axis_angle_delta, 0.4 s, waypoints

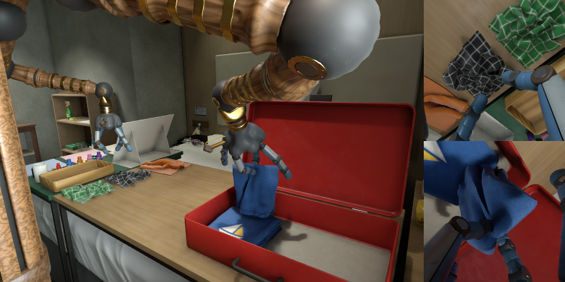R 542 -331 208, 50 2 -87, 87 2 50, 1, tips 0 -12 178, 116 0 177, 1 9 181, -116 0 177. L 483 435 178, 0 -1 -100, -100 -6 0, 40, tips 0 30 179, 146 0 158, 0 -30 178, -146 0 157. Base. Camera -184 -768 502, 75 63 -23, 64 -77 -4

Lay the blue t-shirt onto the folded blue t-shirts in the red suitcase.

right position: -9.8 -0.2 -6.7; rotation: 0.70 0.71 0.04 5.6; gripper: 0.0; thumb: 0.0 2.2 -1.5; index: 0.0 0.0 0.0; middle: -0.1 -3.8 -2.9; ring: 0.0 0.0 0.0
left position: 0.0 0.0 0.0; gripper: 4.1; thumb: 0.0 0.1 0.0; index: 0.0 0.0 0.0; middle: 0.0 -0.1 0.1; ring: 0.0 0.0 0.0
base: 0.0 0.0 0.0
